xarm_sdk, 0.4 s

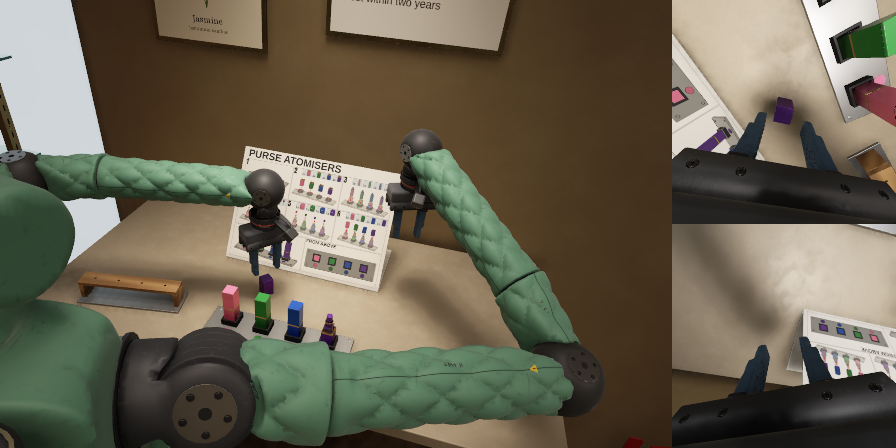R 529 -665 1032, 0 0 -100, 0 100 0, 40. L 552 -338 934, 0 0 -100, -42 91 0, 45. Base. Camera -342 -317 1638, 82 -17 -54, -16 -99 6
right.set_servo_cartesian([528.7, -665.0, 1032.1, 179.9, 0.1, 179.9])
right.set_gripper_position(311)
left.set_servo_cartesian([552.0, -337.6, 933.5, 179.8, -0.1, -154.9])
left.set_gripper_position(349)
base.move(0.0, 0.0, 0.0)

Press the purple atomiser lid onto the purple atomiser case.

right.set_servo_cartesian([528.7, -664.9, 1032.1, 179.9, 0.1, 180.0])
left.set_servo_cartesian([553.0, -337.5, 926.1, 179.9, 0.0, -155.0])
